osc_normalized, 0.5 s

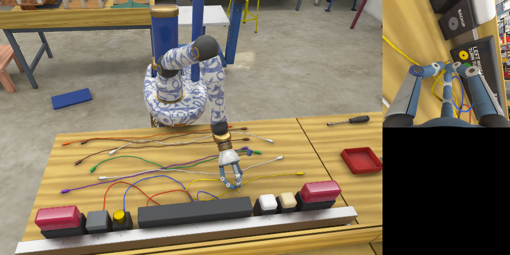R 598 232 51, 81 18 -57, 46 -79 41, 6, tips 0 -13 146, 5 3 143, -9 10 146. Base. Camera 1132 -43 962, -69 10 -72, 13 99 2

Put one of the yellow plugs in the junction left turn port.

[0.006, -0.004, 0.070, 0.010, -0.036, -0.081, 1.00, 0.000, 0.006, 0.001, -0.009, -0.008, -0.006, 0.019, -0.007, -0.006, 0.000, 0.000, 0.000]
